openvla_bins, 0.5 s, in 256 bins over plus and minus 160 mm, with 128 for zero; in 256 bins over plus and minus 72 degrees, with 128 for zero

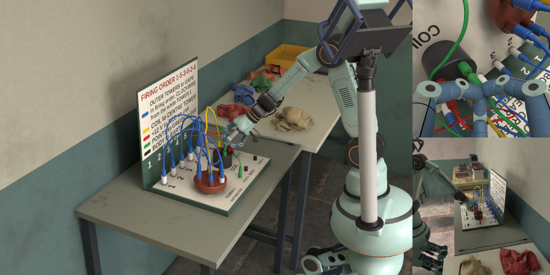R 80 26 1902, -67 68 29, -74 -56 -38, 1, tips 0 -6 131, 10 3 133, -9 3 133. Base. Camera 1048, 0 -89 -47

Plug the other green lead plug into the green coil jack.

128 137 132 128 128 128 0 128 128 128 128 128 128 129 128 129 128 128 128
